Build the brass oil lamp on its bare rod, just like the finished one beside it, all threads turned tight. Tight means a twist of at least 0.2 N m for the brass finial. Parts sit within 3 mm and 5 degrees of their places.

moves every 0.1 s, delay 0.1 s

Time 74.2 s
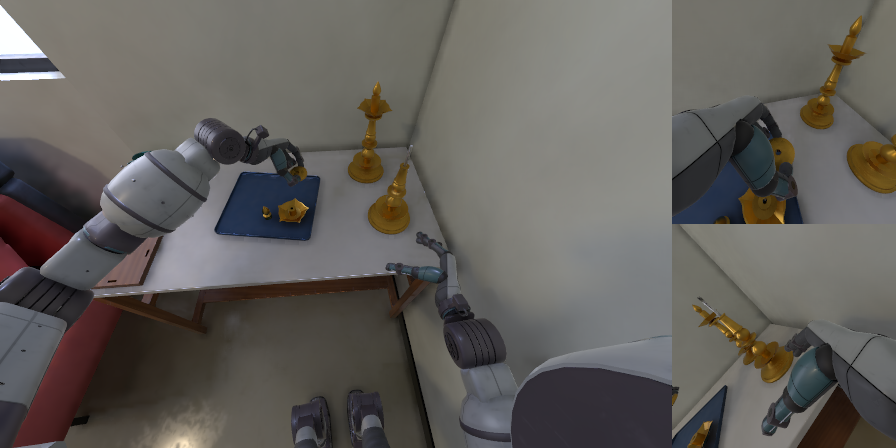C556 R549639320434535567573508568119t521486652i530630654m506630655e580629153 L473621382557581489494490401030t523477635i525409635m509444579e368600275

L547468492499501501500
L547469492498501501500e525492531
L547469492t502487495i501511498e527491531
L547469492499501501500e529491531
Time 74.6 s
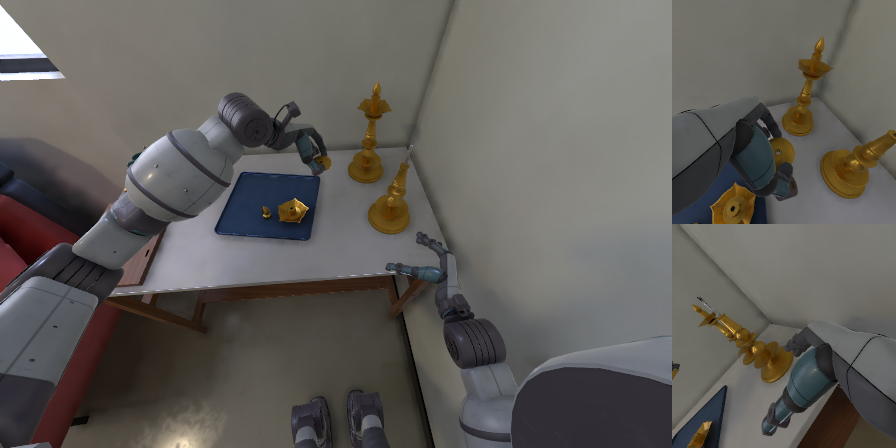C556 R549639320434535567573508568119t521486652i530630654m506630655e580629153 L493608378557581486493488401030t523477635i525409635m509444579e378599286

L548471492e532492531
L548470492499501501500e534490531
L548470492e536488530
L549471492499501500500e537486529
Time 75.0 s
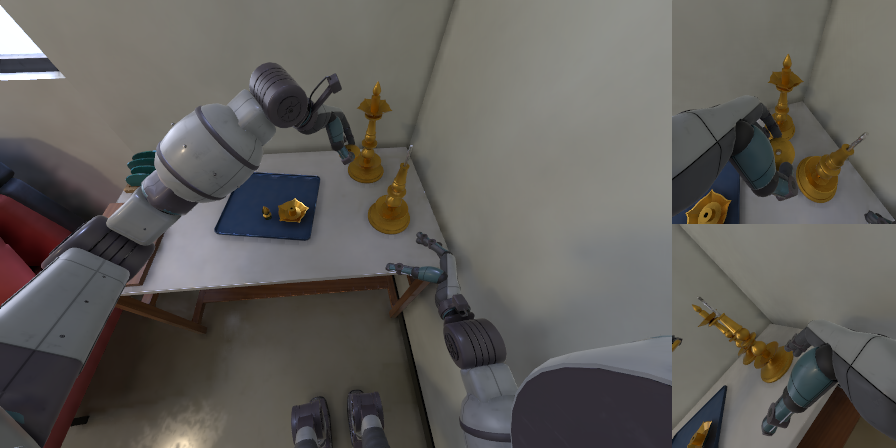C556 R549639320434535567573508568119t521486652i530630654m506630655e580629153 L512595375556582485493487401030t523477635i525409635m509444579e391595299

L549474492499501500500
L550478492499501501500
L550484491499501501500
L543491492
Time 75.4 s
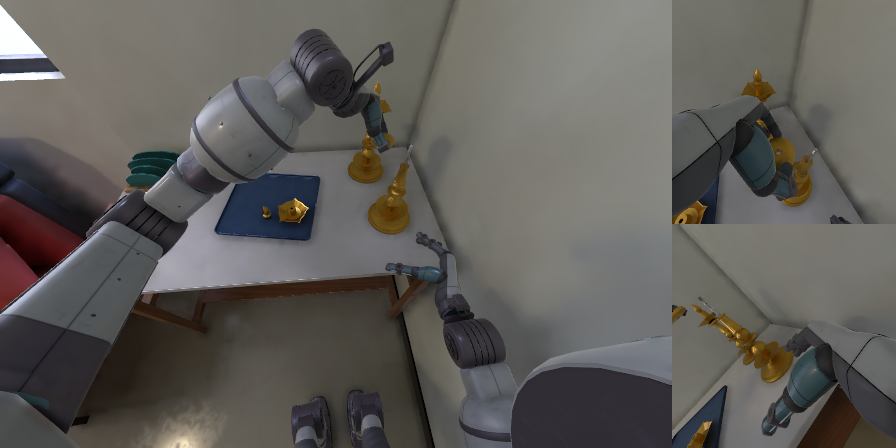C556 R549639320434535567573508568119t521486652i530630654m506630655e580629153 L533585372555582483491485402030t523477635i525409635m509444579e407590310

L532497495499500500500
L517499497
hold
hold
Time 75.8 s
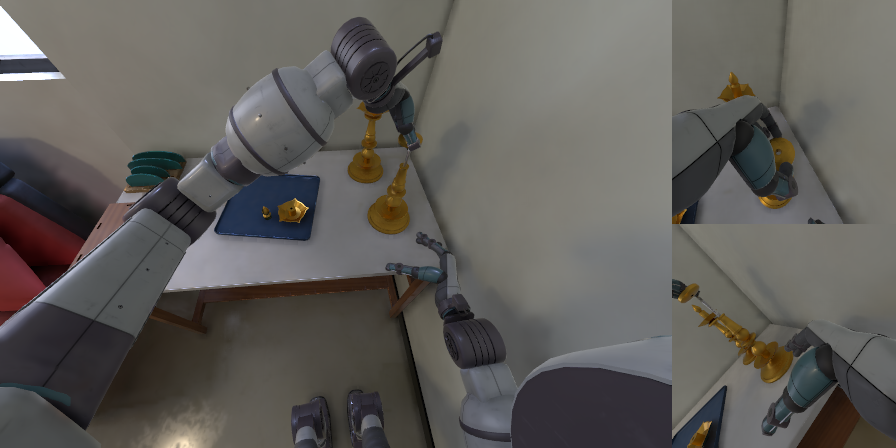C556 R549639320434535567573508568119t521486652i530630654m506630655e580629153 L547583369554582481491483402030t524477635i525409635m509444579e419588315

hold
L501503500
L503507500e499501500
L503509500
